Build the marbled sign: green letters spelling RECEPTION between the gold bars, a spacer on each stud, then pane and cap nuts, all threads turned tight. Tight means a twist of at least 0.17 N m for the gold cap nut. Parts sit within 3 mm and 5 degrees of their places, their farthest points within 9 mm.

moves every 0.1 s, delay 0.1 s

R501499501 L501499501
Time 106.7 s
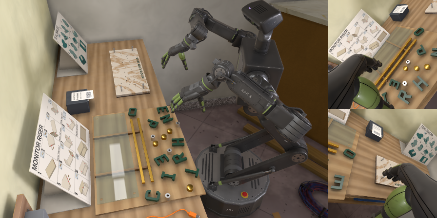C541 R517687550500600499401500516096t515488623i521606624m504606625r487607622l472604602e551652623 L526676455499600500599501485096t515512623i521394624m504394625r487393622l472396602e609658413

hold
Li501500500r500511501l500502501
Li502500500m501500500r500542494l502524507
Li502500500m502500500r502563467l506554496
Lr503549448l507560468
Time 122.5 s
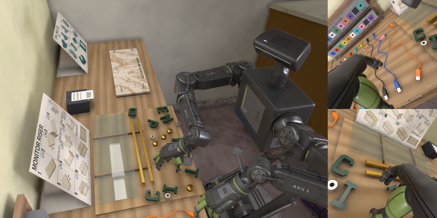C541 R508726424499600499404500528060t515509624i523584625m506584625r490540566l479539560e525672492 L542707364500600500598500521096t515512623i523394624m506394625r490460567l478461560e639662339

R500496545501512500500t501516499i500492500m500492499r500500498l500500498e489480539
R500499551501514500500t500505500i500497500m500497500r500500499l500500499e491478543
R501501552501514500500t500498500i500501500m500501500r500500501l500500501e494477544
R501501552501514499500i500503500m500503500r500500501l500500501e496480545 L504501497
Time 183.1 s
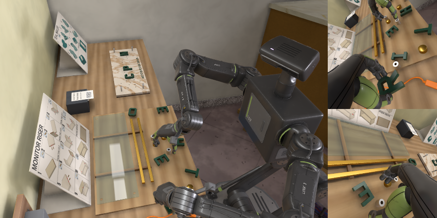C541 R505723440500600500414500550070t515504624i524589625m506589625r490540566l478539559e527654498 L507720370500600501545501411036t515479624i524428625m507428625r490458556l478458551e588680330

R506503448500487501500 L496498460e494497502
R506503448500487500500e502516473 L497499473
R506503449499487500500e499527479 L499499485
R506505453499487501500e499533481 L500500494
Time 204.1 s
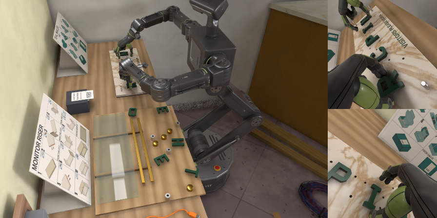C541 R439731655502600499402501480067t515506625i524587625m506588625r490540566l478539560e520681712 L452738584501600501523501403052t515488624i524421625m507421625r490459561l478460555e500687499

L501484499t500498500
L501484499r500499503
L501487500r500500502l500500501
L501492500t500499500
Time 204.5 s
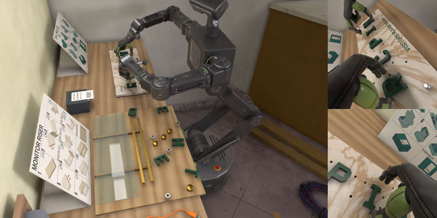C541 R439731655502600499402501480067t515506625i524587625m506588625r490540566l478539560e520681712 L452732584500600501523501403050t515486624i524421625m507421625r490460565l478459558e500684498

Ll501502502
hold
Ll500501501
R501498499t500499500i500502500m500502500 L501498499
R501494499 L501494499
R501489497500499500500 L501489497
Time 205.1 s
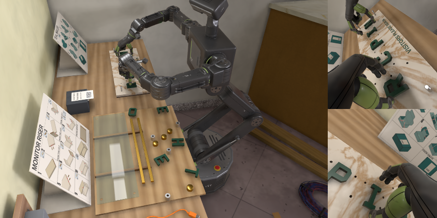C541 R439731655502600499402501480068t515505625i524588625m506588625r490540566l478539560e520681712 L452731584500600502523501403050t515486624i524421625m507421625r490460566l478461560e500683498

R503485490500497500500t500499500 L503484490e502490494
R505483480500495501500 L505482481e506490486
R508488465500491501500 L507486467e512495476
R509494454500487500500 L508492455e518500468
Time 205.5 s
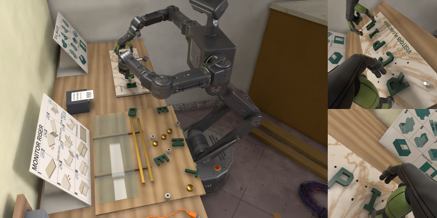C541 R440725649501600499403501474069t515505625i524589625m506589625r490540566l478539560e516680710 L453725578500600502523501403050t515486624i524421625m507421625r490460566l478461560e503680492

R510498449500486500500 L509496450l501500500e521502467
R511499447500485500500e472497483 L510496449e524502467
R511499447500485500500e470495480 L510496448e525501470
R511499448500485500500e469496477 L510496448e526502473
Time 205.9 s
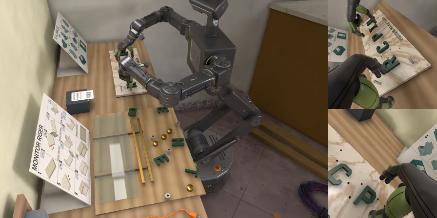C541 R443724627501600500412501453070t515505625i524589625m506589625r490540566l478539560e503679703 L456723556500600502523502403050t515486624i524421625m507421625r490460566l479461560e514680477

R511499448500485500500 L510497449e526502475
R511498447500486501500 L510496449e526501478
R511499447499486501500 L509497448e526502480
R511500448499485500500 L509497448e526502482
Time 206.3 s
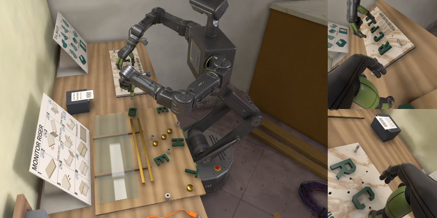C541 R448724603501600500424501435070t515505625i524589625m506589625r490540566l478539560e489678691 L460722533500600502523502403050t515486624i524421625m507421625r490460566l479461560e526681466

R510499448500485500500 L510497449e523500485
R511499448500485500500 L509496449
R511499449499486500500 L509496449
R510499449499486501500 L509497449
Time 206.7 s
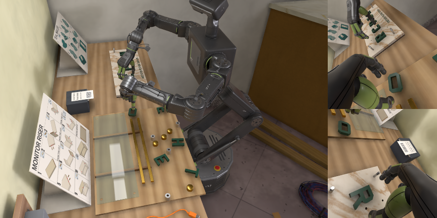C541 R452725580501600501441501419070t515505625i524589625m506589625r490540566l478539560e478678673 L463721510500600501523501403050t515486624i524421625m507421625r490460566l479461560e536682460

R510499449499485501500 L509497449
R510499449499485500500 L509497450e512496494
R510499449500486500500 L509496452
R510499449499486501500 L508496456
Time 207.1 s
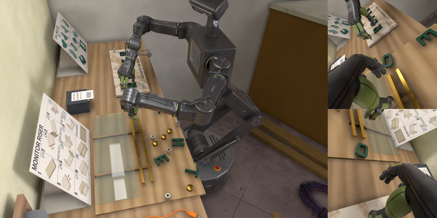C541 R456725557501600501460501408070t515505625i524589625m506589625r490540566l478539560e471679653 L467720487500600501523501403050t515486624i524421625m507421625r490460566l479461560e543681457

R511499449499485501500e495500451 L506497468
R510499450499485500500 L503497482
R509500453499486501500 L502498493
R509503457499488501500 L501499499
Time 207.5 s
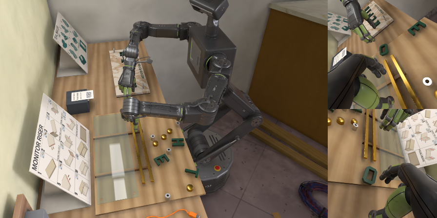C541 R460725534501600501482501402070t515505625i524589625m506589625r490540566l478539560e469680632 L469720474500600501523501403050t515486624i524421625m507421625r490460566l479461560e544681456

R507507469499491500500
R505512482499495500500
R502512494
R501508500
